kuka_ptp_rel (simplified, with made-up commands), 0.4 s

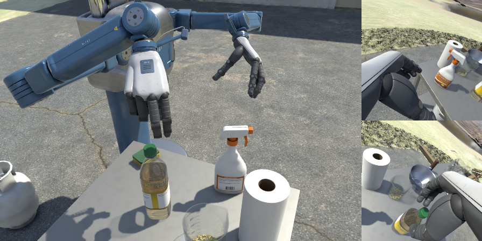R joints 4 96 26 112 68 -106 71, 554 -671 327, 2 0 -100, 53 -85 1, 61, tips 22 24 177, 34 107 178, 9 107 178, -14 57 94, -30 55 85. L joints 89 18 -74 107 -113 58 -84, 635 -262 262, -24 -68 -69, -96 25 9, 136, tips 22 14 176, 30 -147 177, 6 -147 178, -18 -148 173, -40 -146 147. Torso joints 321. Camera 907 -1208 781, -39 72 -58, 89 44 -5

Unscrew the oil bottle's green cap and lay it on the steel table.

R: PTP_REL {A1 -4.00, A2 5.81, A3 -1.41, A4 -2.83, A5 1.89, A6 -3.12, A7 14.71}
R: GRIP(57.2)
R: SET_thumb({thumb_x -0.1, thumb_y -0.6, thumb_z -0.4})
R: SET_index({index_x -0.5, index_y -0.4, index_z -0.5})
R: SET_middle({middle_x 0.0, middle_y -0.5, middle_z 0.0})
R: SET_ring({ring_x -1.0, ring_y 0.0, ring_z 0.1})
R: SET_little({little_x 0.8, little_y 0.0, little_z 0.2})
L: PTP_REL {A1 -9.34, A2 -0.72, A3 0.91, A4 0.11, A5 -5.76, A6 -11.95, A7 1.58}
